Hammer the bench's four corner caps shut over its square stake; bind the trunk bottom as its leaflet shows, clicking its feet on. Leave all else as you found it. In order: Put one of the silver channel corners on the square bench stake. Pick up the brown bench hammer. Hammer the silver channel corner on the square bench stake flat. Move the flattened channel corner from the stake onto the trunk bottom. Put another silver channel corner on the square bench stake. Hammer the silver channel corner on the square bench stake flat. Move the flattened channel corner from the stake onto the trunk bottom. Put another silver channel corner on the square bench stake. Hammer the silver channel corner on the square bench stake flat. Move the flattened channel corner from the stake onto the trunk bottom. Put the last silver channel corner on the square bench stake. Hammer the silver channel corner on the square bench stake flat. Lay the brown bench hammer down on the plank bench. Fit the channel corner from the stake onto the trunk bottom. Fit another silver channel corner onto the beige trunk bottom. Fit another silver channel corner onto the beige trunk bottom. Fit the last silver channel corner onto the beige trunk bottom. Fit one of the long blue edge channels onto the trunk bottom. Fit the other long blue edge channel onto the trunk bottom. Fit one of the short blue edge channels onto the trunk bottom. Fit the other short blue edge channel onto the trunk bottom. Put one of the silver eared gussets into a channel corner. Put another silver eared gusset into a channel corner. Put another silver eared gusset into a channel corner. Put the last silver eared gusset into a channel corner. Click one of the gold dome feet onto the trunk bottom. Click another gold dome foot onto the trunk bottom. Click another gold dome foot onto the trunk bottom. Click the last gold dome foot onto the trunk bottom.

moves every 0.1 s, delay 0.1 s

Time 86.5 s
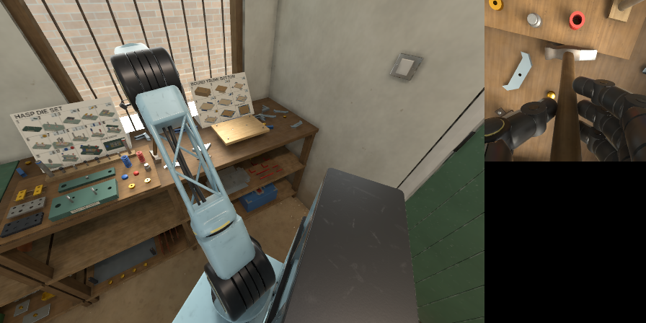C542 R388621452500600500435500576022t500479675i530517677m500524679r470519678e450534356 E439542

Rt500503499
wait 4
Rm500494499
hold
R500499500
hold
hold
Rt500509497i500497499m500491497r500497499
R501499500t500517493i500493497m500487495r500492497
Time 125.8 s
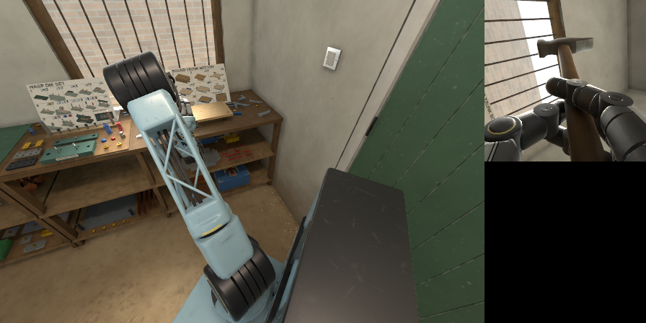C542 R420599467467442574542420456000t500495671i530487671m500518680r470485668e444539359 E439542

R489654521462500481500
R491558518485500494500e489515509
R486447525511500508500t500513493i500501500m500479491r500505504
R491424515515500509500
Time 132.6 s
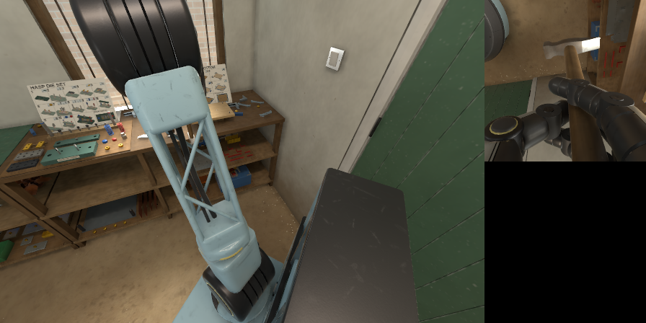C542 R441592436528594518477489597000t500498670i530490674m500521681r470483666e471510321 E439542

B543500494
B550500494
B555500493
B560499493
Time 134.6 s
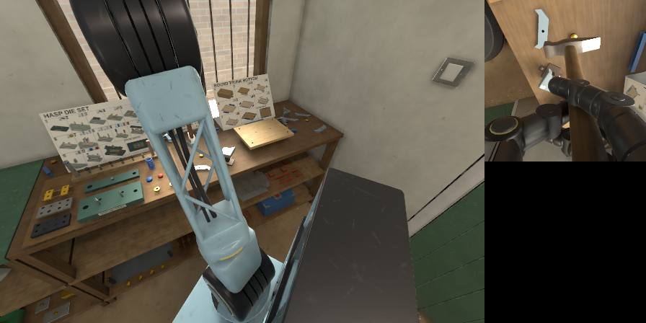C542 R441593436529594518477489597000t500498670i530490673m500521681r470484668e470510322 E439542

B535500496
B528500497
B520500498
B512500498
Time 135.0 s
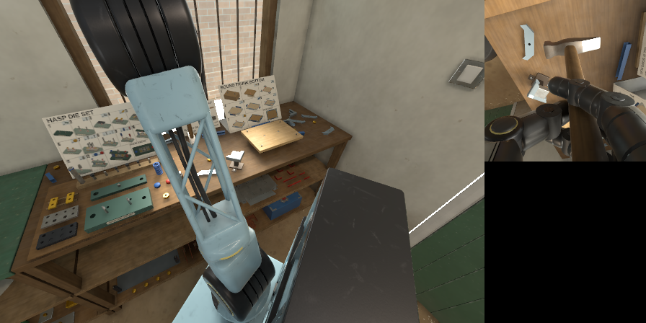C542 R441592436529594518477489597000t500498670i530490673m500521681r470484668e471510321 E439542

hold
hold
hold
hold
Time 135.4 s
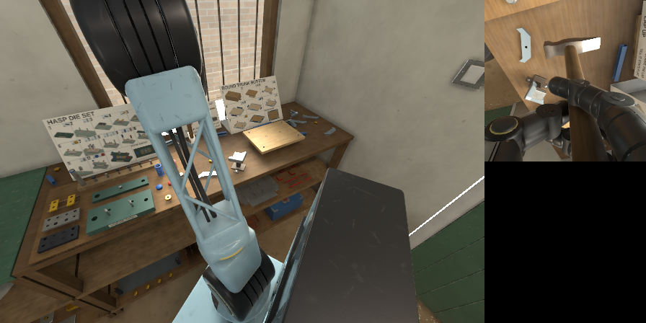C542 R441592436529594518477489597000t500498670i530490673m500521681r470484668e471510321 E439542

R499510500500500500500
R498523499499500499500
R497532500499500498500
R496532500499500498500t500513492r500498499
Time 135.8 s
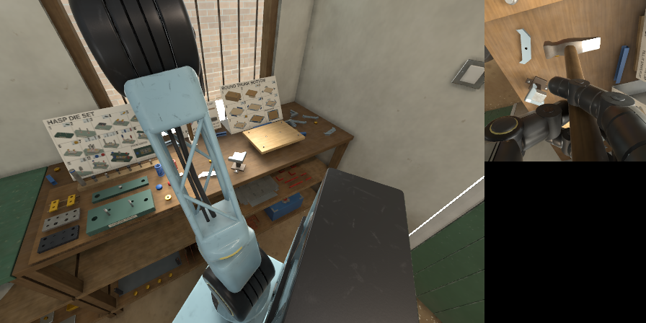C542 R440599436530594517477490597000t500498670i530490673m500521681r470484668e469511323 E439542

R497533499499500499500
R497534499499500499500
R497531499499500499500
R497527499499500499500
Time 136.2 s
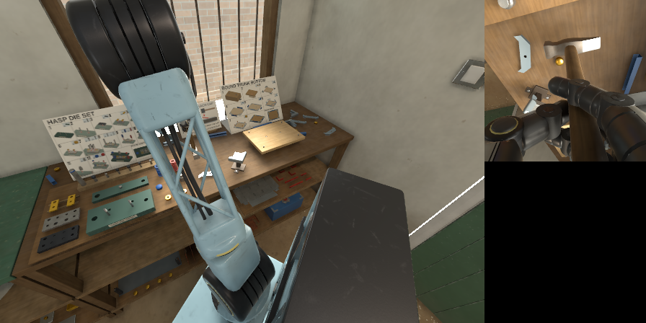C542 R439612436532594515477492597000t500498670i530490673m500522681r470483667e465513326 E439542

R498521499
R500515500
R500511500501500500500
R500512500t500510494i500506503m500483494r500501500
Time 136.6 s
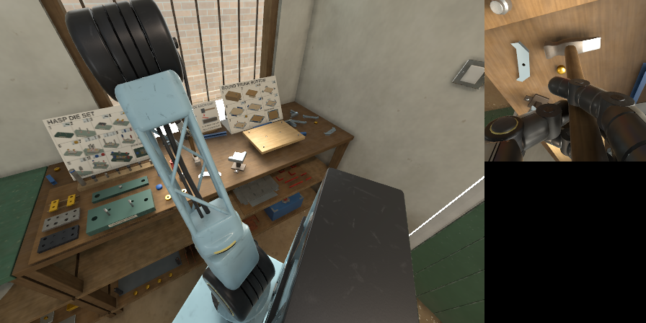C542 R438623436533593514477494597000t500498670i530490673m500522681r470483667e461516329 E439542

R500508499t500503498i500502501m500494498r500501500
R500502500t500499500i500501500m500501500
hold
Rt500499500i500503501r500501500
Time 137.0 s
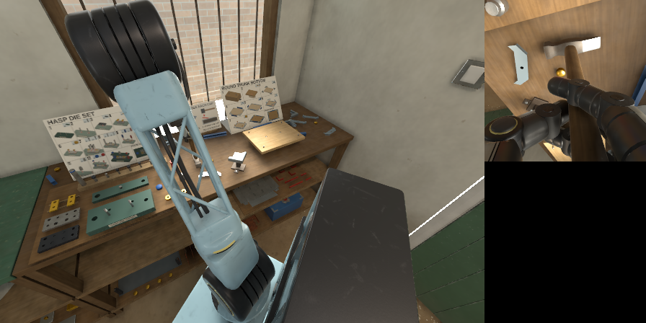C542 R438625436533593515477493597003t500497670i530489672m500523682r470484667e460516330 E439542

Rm500500499
Rt500498499i500507502m500501499r500503500
Rt500490502i500518505m500502498r500513504
Rt500481504i500527506m500502497r500532509
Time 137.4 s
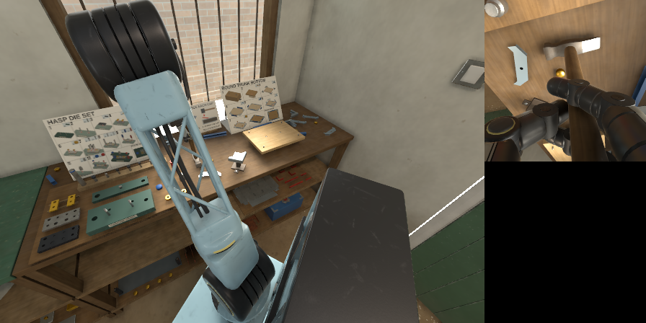C542 R438625436533593514477493597011t500493671i530490671m500527681r470489668e461516330 E439542

Rt500478504i500538506m500503496r500533508
R501501500500500499500t500481503i500545505m500504495r500536505
Rt500485502i500536503m500506496r500533502
Rt500487501i500523501m500508499r500521501
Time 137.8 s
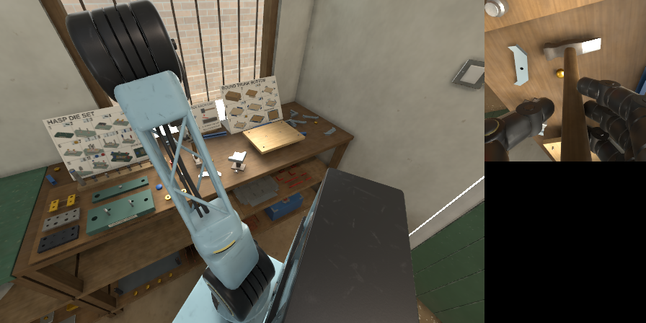C542 R438625436533593514476494597039t500471675i530534677m500533676r470531677e461516330 E439542

Rt500487501i500507501m500509501r500508501
Ri500499501m500506502r500500501
Rt500495500i500496501r500498501
R500499500t500499500m500500501
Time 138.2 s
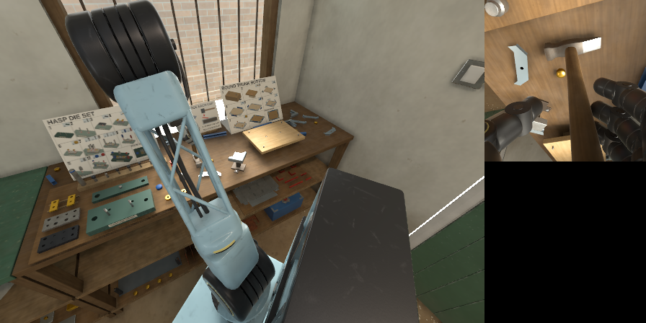C542 R438625436533593514476494597060t500459676i530540678m500542678r470539678e460516330 E439542

R500499501m500498500
R499499502m500497500
R498499502m500497500
R498498502
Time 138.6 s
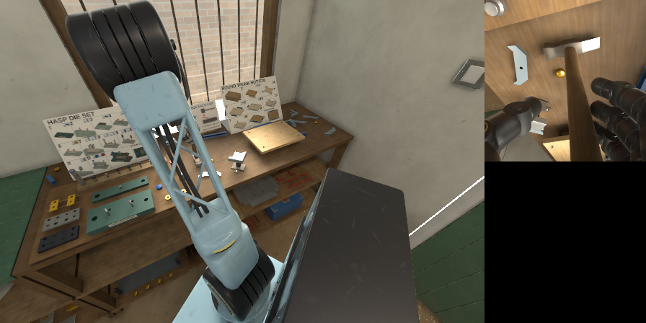C542 R438625437533593514476494597057t500459676i530538678m500540678r470538678e460516330 E439542

R498497503
R498498504m500499500
R498498503
R498498502t500498500i500502500m500502500r500502500
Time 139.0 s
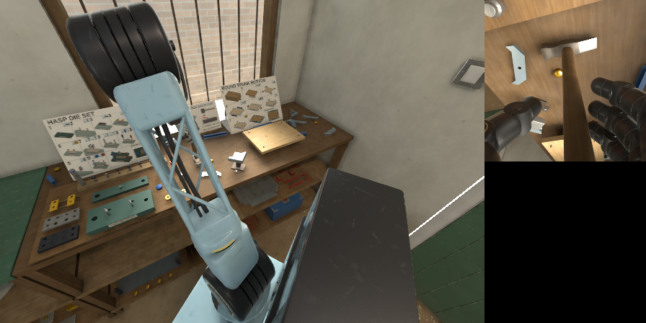C542 R437624438533593514476494597056t500459676i530538678m500538678r470538678e460517331 E439542

hold
hold
hold
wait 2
R500494503498500506500
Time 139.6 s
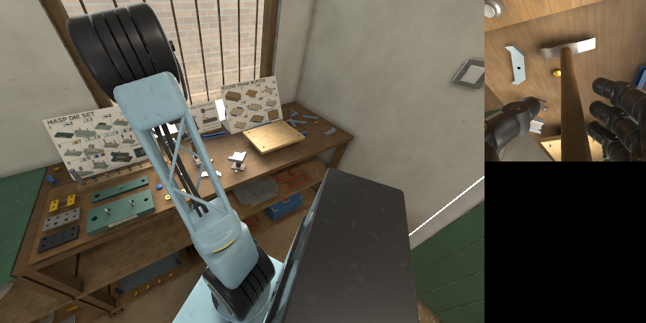C542 R437624438533593514476494597059t500458676i530540678m500540678r470540678e459517331 E439542

R500487505495500511500
R502476507494500514500
R501469505494500514500
R501461503496501512500
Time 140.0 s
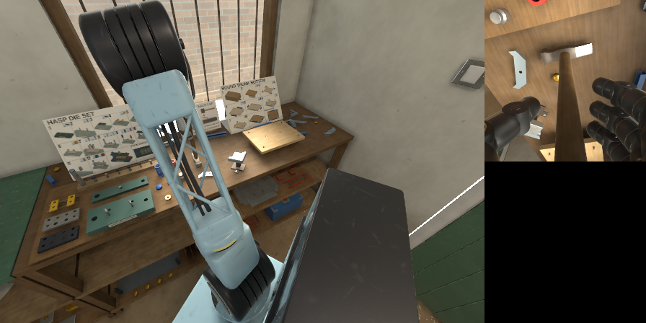C542 R436619439522597509477496597060t500458676i530540678m500540678r470540678e464516332 E439542

R502457502496501510500
R500456501496500508500
R501457501497500507500
R501464500497500506500
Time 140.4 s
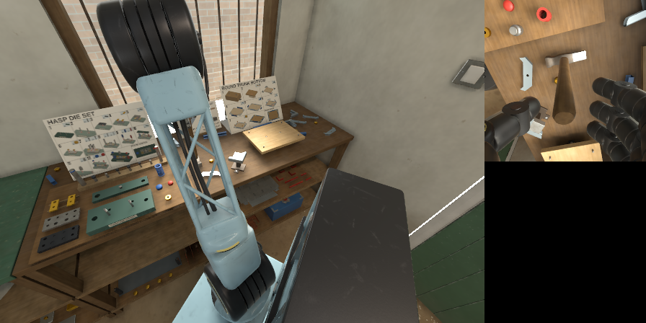C542 R436600440507600503478499597060t500458676i530540678m500540678r470540678e472513331 E439542

R501474500498500505500
R500487501
R500495500499500501500
hold
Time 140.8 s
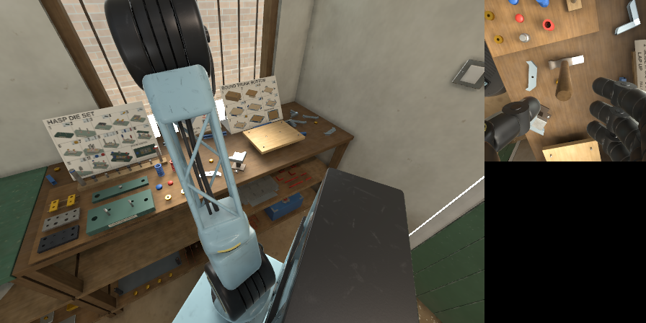C542 R436591440501600501478499597060t500458676i530540678m500540678r470540678e473513331 E439542

hold
Ri500501500r500501500
Rt500492503i500512502m500508502r500512502
Rt500476505i500536501m500524504r500536501
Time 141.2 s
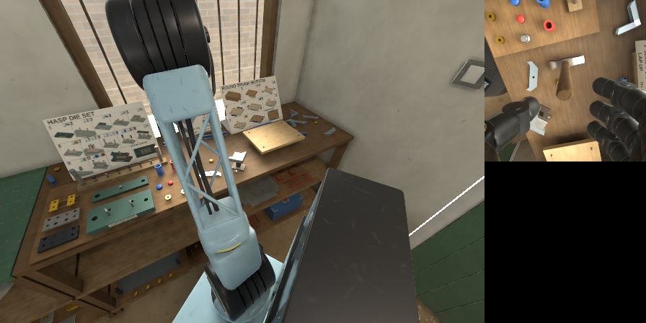C542 R436591440501600500478500597060t500457676i530541678m500541678r470541678e473513331 E439542

Rt500460503i500564491m500539502r500564491
Rt500458498i500562483m500538498r500562483
Rt500473496m500527496
Rt500485495i500519488r500519488
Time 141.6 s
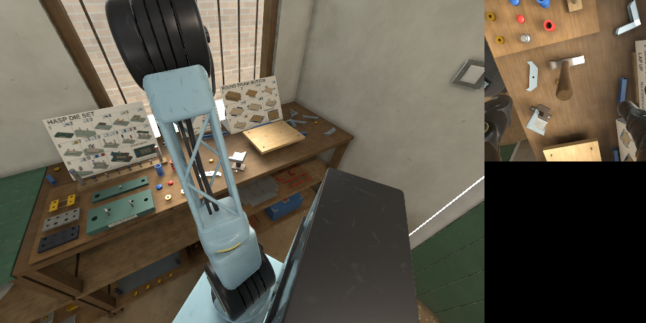C542 R436591440501600500478500597149t500413679i530611667m500585680r470611667e473513331 E439542

Ri500512491r500512491
Ri500509493r500509493
R501499500t500500499i500506495m500499500r500506495
R504492499500497500500t500504500m500495500
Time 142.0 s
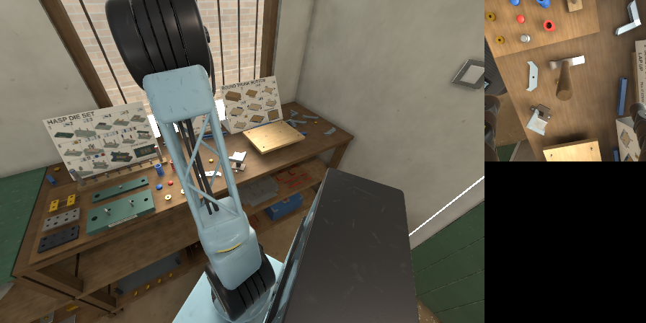C542 R437591440501600500478500597152t500408676i530623658m500590678r470623658e473513331 E439542

R510486498500493500500t500508500m500492500
R522487496500485500500t500510499m500490499
R532493494500477500500t500510499m500490499e512493487
R538497493500471500500t500509499m500490499e512493486
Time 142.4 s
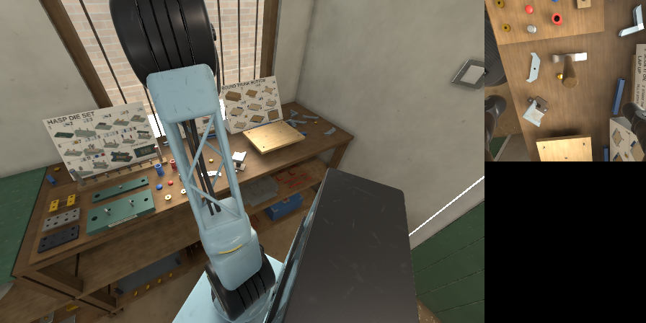C542 R445586439501600501458500591135t500419676i530625657m500578678r470625657e477511328 E439542

R538498492500468500500t500507500m500490500e513494486
R538499493499467500500t500506500m500490500e512495488
R537499493499466500500t500507500m500489500e510495489
R533500493499466500500t500507500m500489500e508496490
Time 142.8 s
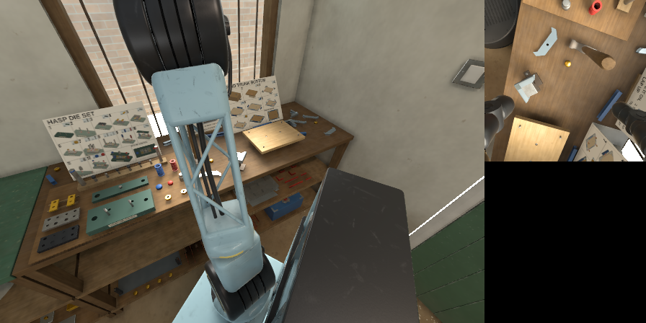C542 R458586437500600501425500566117t500426676i530625657m500567678r470625657e481509324 E439542

R532500494500466500500t500508500m500495500e508497491
R532500495500467500500t500508500m500495500e508497492
R532499495500467499500t500509500m500496500e508497493
R531500494499467499500t500509500m500496500e507497493
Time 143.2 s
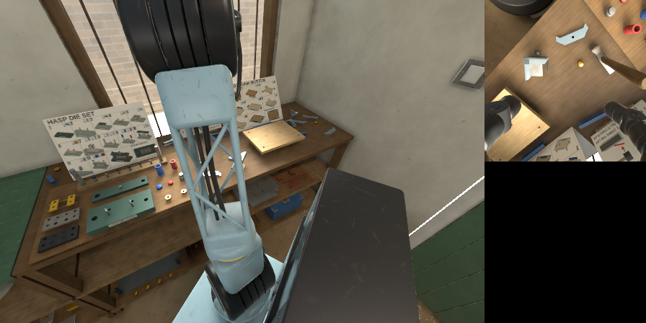C542 R473586434500600501402499517098t500436676i530625657m500557678r470625657e486507319 E439542

R531500494499466500500t500501500i500499501m500493500r500499501e506498494
R531502494499466500500t500497500i500501500m500499500r500501500e505498494
R531504494500466500500t500500499e506499495
R529508494500467500500t500505500e505499496
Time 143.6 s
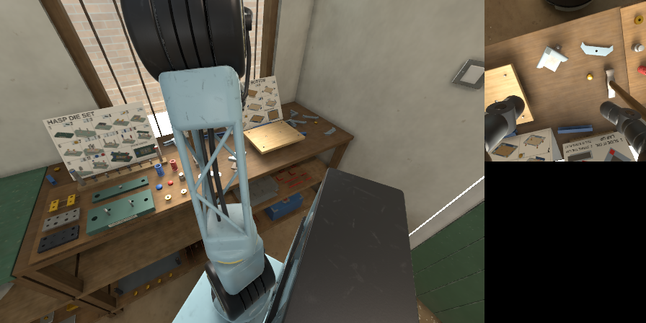C542 R485586432499600500403499475093t500437676i530626656m500554678r470626656e488506317 E439542

R528514495500467499500t500510500i500497502m500486499r500497502e503499498
R525521495500466499500t500502500i500500499m500501500r500501499e501499500
R522526496500466500500t500501500i500503497m500503500r500503497e500500501
R520531496500466500500i500503497r500503497e499501504
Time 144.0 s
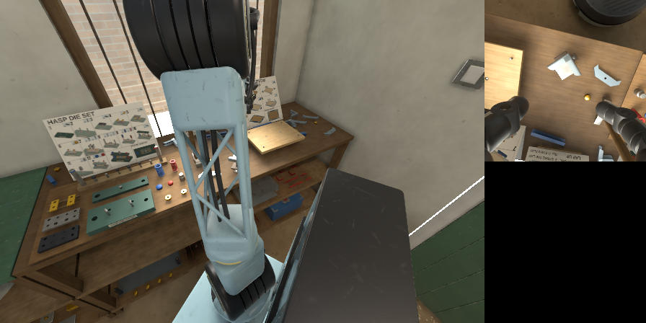C542 R496593430500600500427500432083t500443676i530620661m500550678r470621660e490506316 E439542

R517537497500466499500r500504496e497502506
R513543497500469499500i500503497e495503509
R509543498500478500500i500503497e494503511
R505528499500489500500i500503497
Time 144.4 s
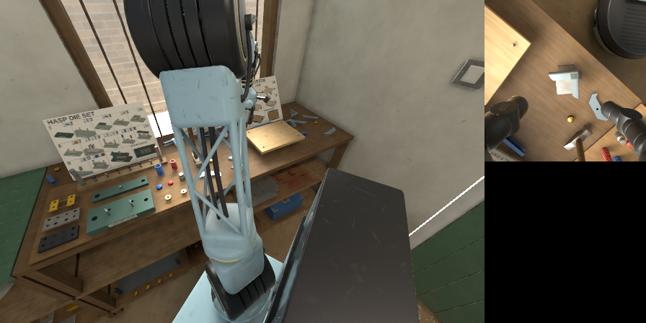C542 R503611429500600500467499406089t500443676i530619662m500555678r470621660e488507320 E439542

R502510499
Ri500503497
hold
hold
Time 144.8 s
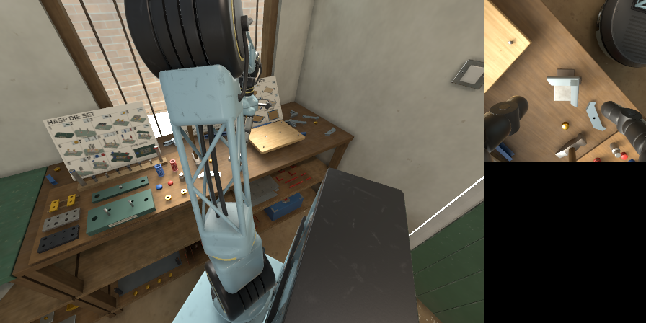C542 R503614429500600500470500405089t500443676i530615665m500555678r470621660e487507321 E439542

Ri500506495
hold
hold
Ri500505496
Ri500505496
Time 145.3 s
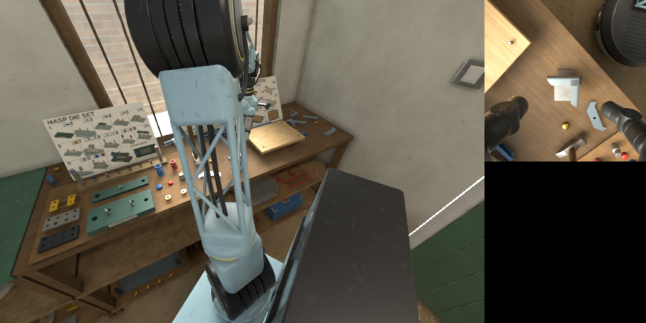C542 R503614429500600500469500405089t500443676i530619662m500555678r470621660e487507321 E439542

Ri500505496
Ri500504496
Ri500502498
Ri500503497
R500497500e500495500
R500491500e500490500
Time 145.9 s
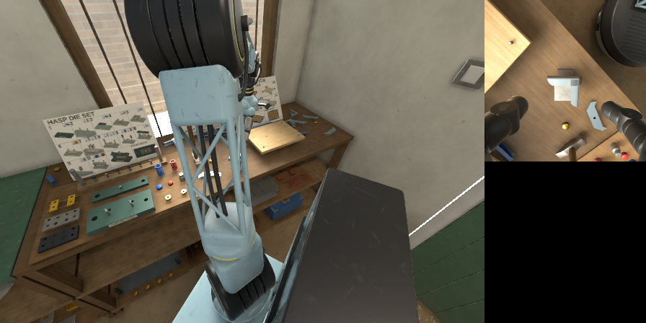C542 R503614429500600500469500405089t500443676i530622659m500555678r470621660e487507321 E439542

R500484500e500483500
R500478500e500479499
R500473500e501477498
R500473500e501478498
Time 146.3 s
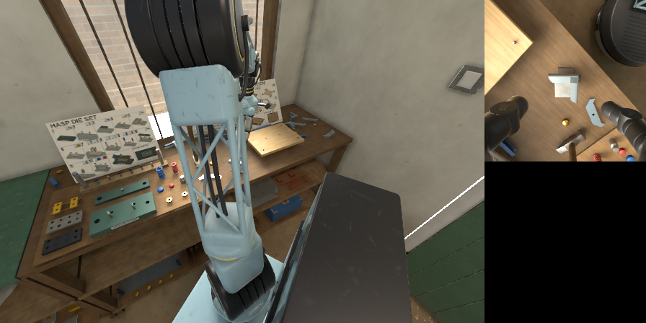C542 R503614429500600500469500405089t500443676i530622659m500555678r470621660e488506321 E439542

R500476500e500479499
R500478500e500479500
R500480500e500479500
R500480500e500479500
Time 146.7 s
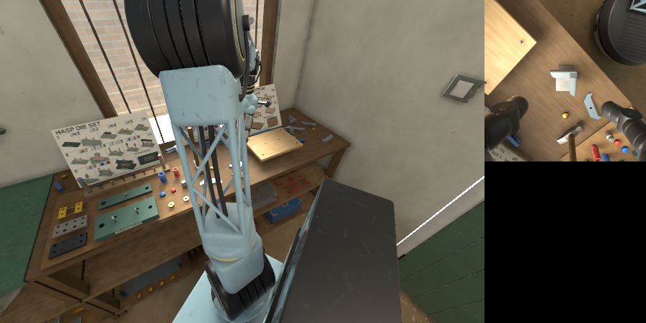C542 R503612429500600500469500405089t500443676i530622659m500555678r470621660e488506320 E439542

R499479500e500479500
R499479500e500478500
R500479500e500478500
R500479500e500478500
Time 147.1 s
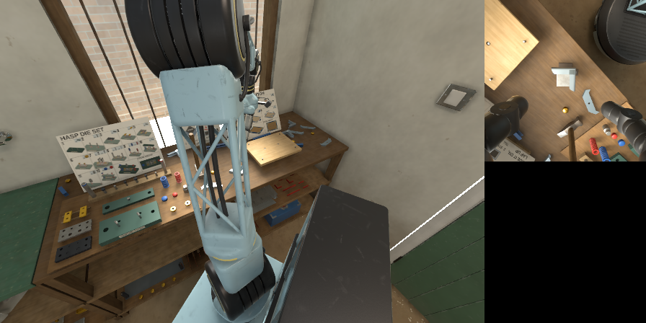C542 R503613429500600500469500405089t500443676i530622659m500555678r470621660e488506321 E439542

R500478500e500478499
R500478500e499478500
R500480500e499478500
R500484500e499479501
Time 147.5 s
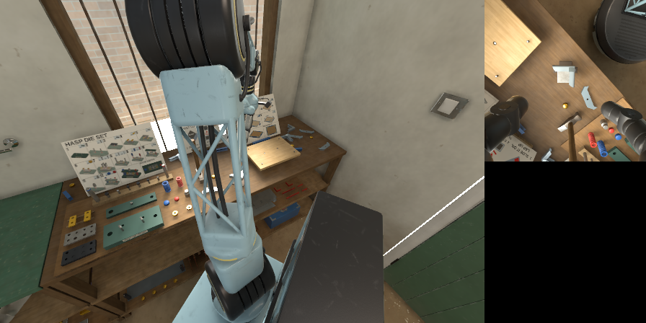C542 R503613429500600500469500405089t500443676i530622659m500555678r470621660e488506321 E439542

R500489499e499484502
hold
R500499500
hold
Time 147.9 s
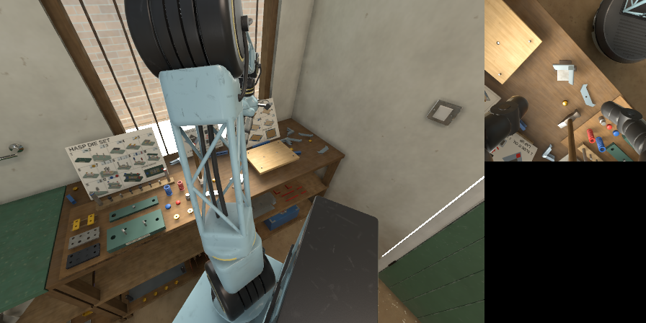C542 R503615429500600500469500405089t500443676i530622659m500555678r470622660e487507321 E439542

hold
hold
R500513500
R500527500500499500500
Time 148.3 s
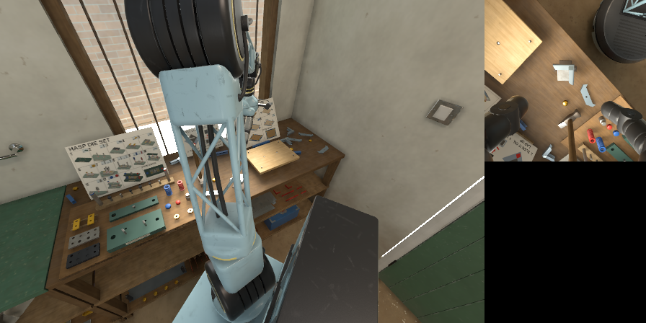C542 R503616429500600500469500405089t500443676i530622659m500555678r470622660e487507322 E439542

R501541500e502504514
R501546500501499500500r500505496e509504516
R502551498e511505520
R501553499500499500500r500502498e510507523
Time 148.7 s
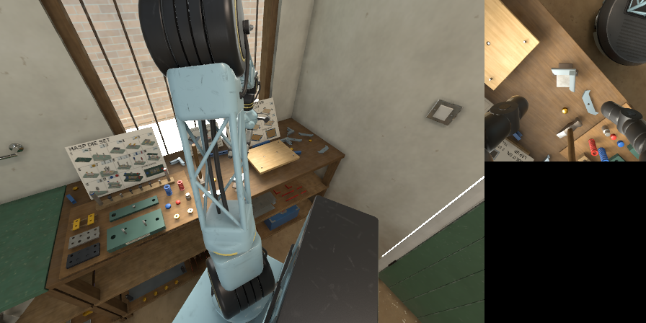C542 R503635429500600500471500404089t500443676i530622659m500555678r470625657e488509329 E439542

R501555499e511509527
R501556499501498501500e511511529
R501555499e511512530
R500553499e510513531
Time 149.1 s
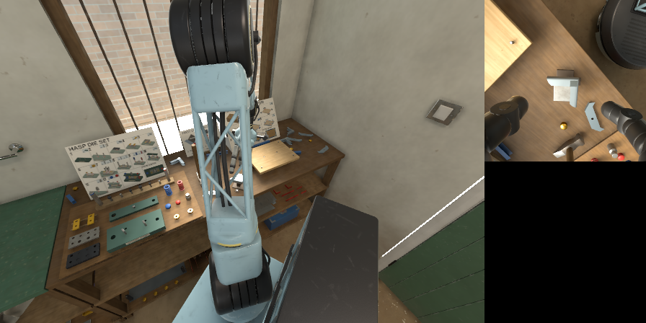C542 R504658429500600500473500404089t500443676i530622659m500555678r470625657e492514341 E439542

R501544499501499500500e509512527
R500533499e506510520
R500518499e504507511
R500507500
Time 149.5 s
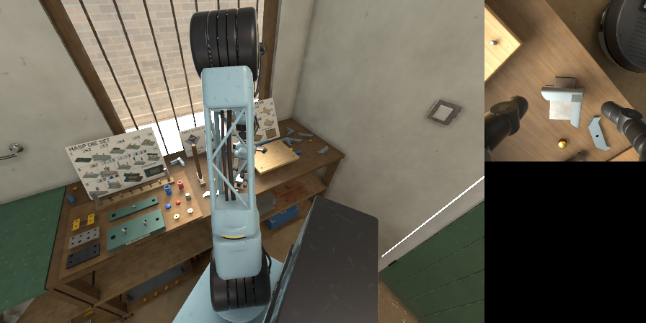C542 R504672429500600500473500404089t500443676i530622659m500555678r470625657e495518350 E439542

hold
hold
R498510501e504504507
R497521502e509509515
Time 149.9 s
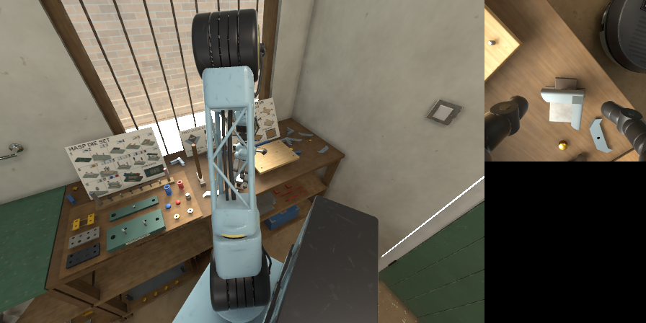C542 R504673429500600501473500404089t500443676i530622659m500555678r470625657e495518350 E439542

R497528503e511512521
R496528503500501500500e511512520
R497523502e512511517
R498518501e512509513
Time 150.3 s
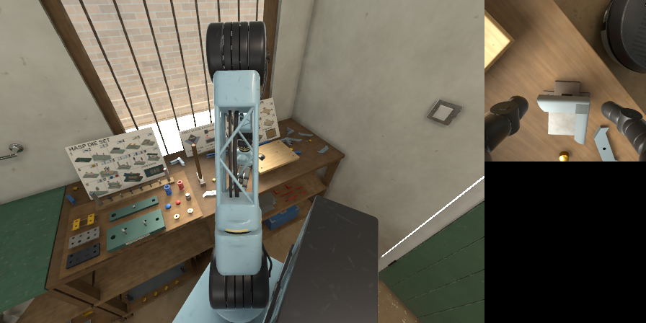C542 R502684430500600500473500404089t500443676i530622659m500555678r470625657e499523358 E439542

R499513500e511506509
R499512499e509506508
hold
R501502500t500501500i500502498m500498500
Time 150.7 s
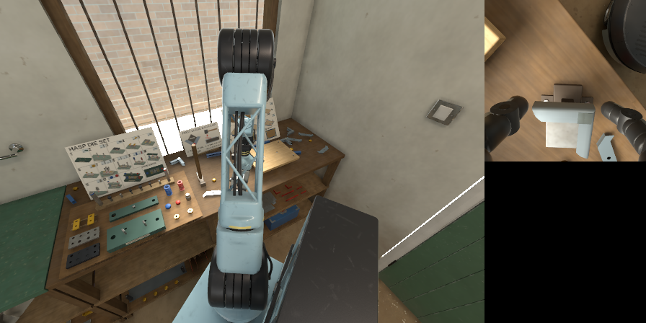C542 R502690430500600500473500404089t500443676i530622659m500555678r470625657e503526363 E439542

R500499500t500505500m500494500
Rt500508500m500491500
Rt500511500i500503497m500495500
Rt500505500m500495500
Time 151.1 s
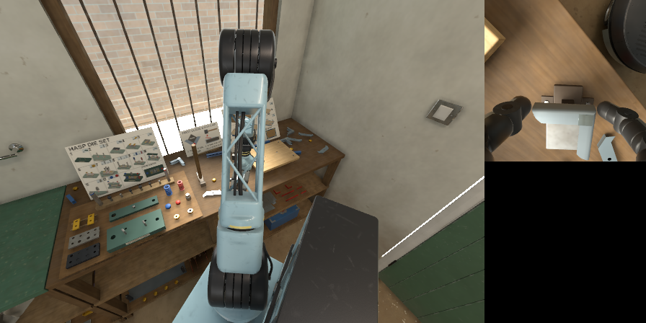C542 R502690430500600500473500404077t500448676i530621660m500548678r470625657e503526363 E439542

Rt500505500m500495500
Rt500501500i500503497r500499501
Rt500505499i500500499m500491499r500495505
R500500499t500507499i500496503m500487499r500493506
R502500496i500494505r500493506
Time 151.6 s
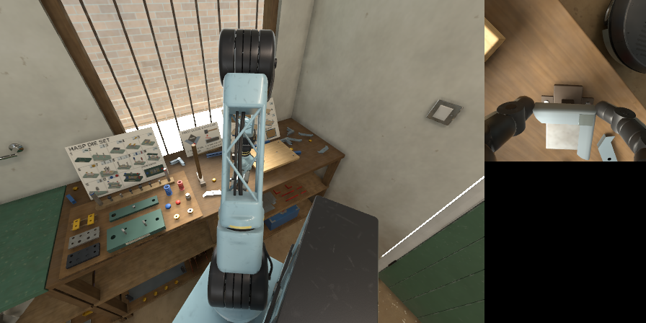C542 R502690430500600500473500404072t500451676i530618663m500546678r470622659e503526363 E439542

R504500492t500509499i500495504m500487498r500492506e507498496
R505500490i500496503r500492506e511497495
R506500489i500496502r500492506e511497494
R508500486i500497502r500492505e513496493
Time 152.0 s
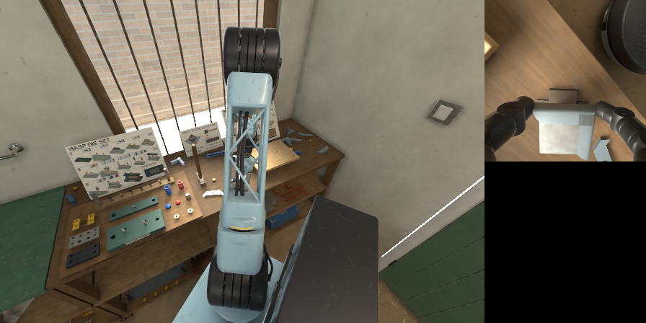C542 R504690427500600500473500404071t500451676i530611668m500545678r470612667e506525362 E439542

R509497484e516494490
R507485489i500495503e517490483
R505472499i500496502r500495503e513488478
R512466516500504500500i500497502r500494503
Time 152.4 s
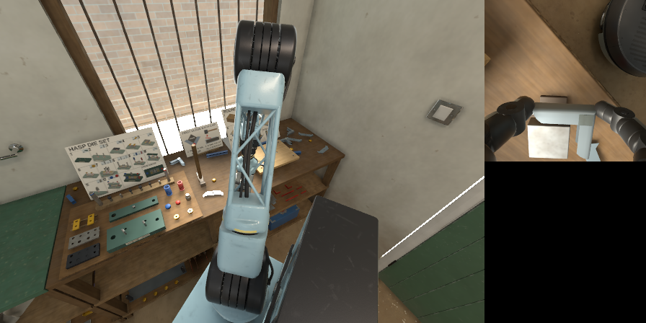C542 R507684422500600501473501404071t500451676i530605672m500545678r470605672e513521354 E439542

R522469531499509500500i500497502
R531480543499513500500
R535490549500515500500i500499500r500496502
R537496551500516500500
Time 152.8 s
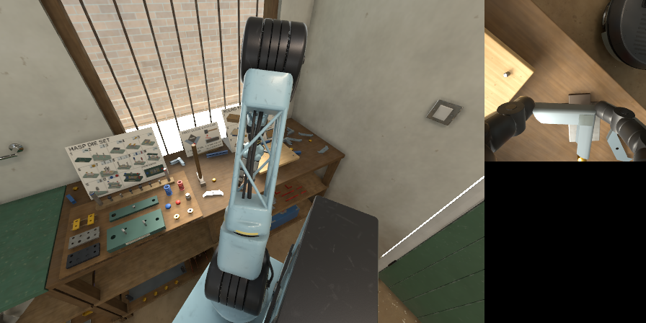C542 R518675438500600500457500410071t500451676i530603673m500545678r470599675e517523357 E439542

R537499551500517500500i500499500r500496502
R537501551501518500500i500497502
R537501551501519499500i500495502
R537500551501519499500
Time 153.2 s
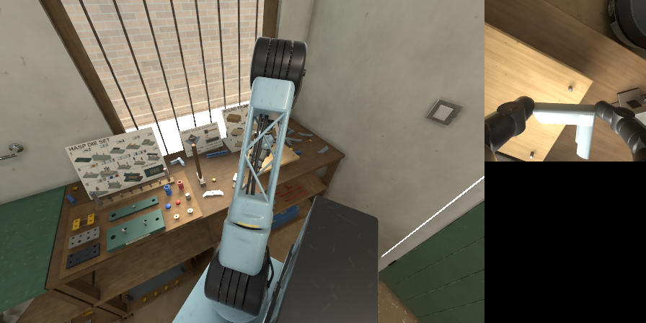C542 R531675457499600500438499421071t500451676i530601674m500545678r470596676e521531366 E439542

R537500551501519499500
R537501551501517500500i500497501r500499500
R537501550501516500500
R533503546501513499500
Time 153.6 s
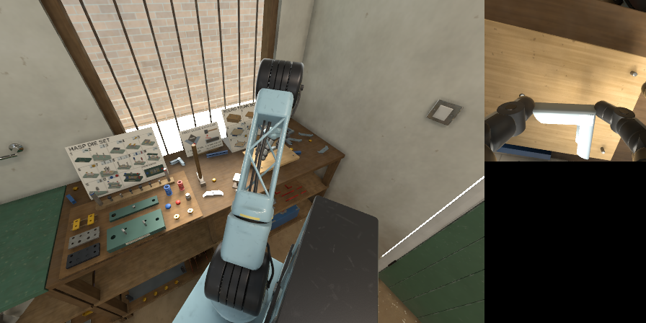C542 R546675478499600499420499440071t500451676i530596675m500545678r470594677e525544380 E439542

R529505539501510499500
R518511526501507499500
R510515513
R502511504
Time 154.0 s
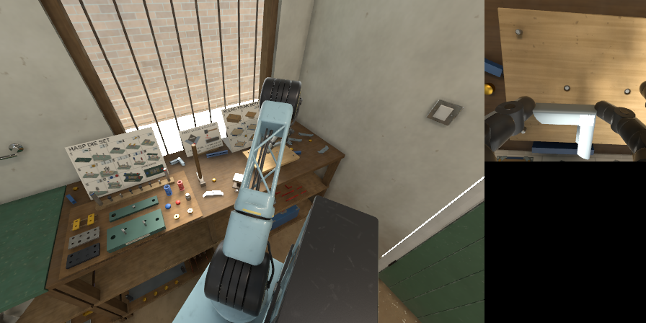C542 R556679493500600499413499451071t500452676i530595676m500546678r470594676e530561391 E439542

hold
hold
R500499499501500500500
hold
